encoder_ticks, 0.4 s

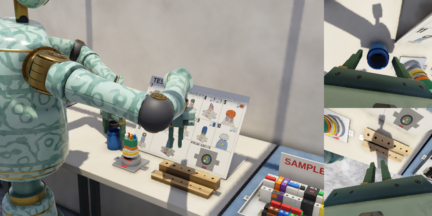R joints 74 62 -78 113 -134 107 -44, 417 -300 156, -1 1 -100, 86 -50 -1, 17. L joints 77 21 -102 107 97 -94 -47, 364 49 59, 0 0 -100, 26 -97 0, 85. Torso joints 400. Base. Camera -263 -1272 748, 50 78 -37, 84 -53 2
2895,2752,1163,3331,520,3270,1549,17,2929,2289,891,3265,3154,981,1508,85,400,0,0,2048

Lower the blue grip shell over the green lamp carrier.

2895,2752,1163,3331,520,3270,1549,17,2907,2287,886,3250,3125,995,1497,85,400,0,0,2048
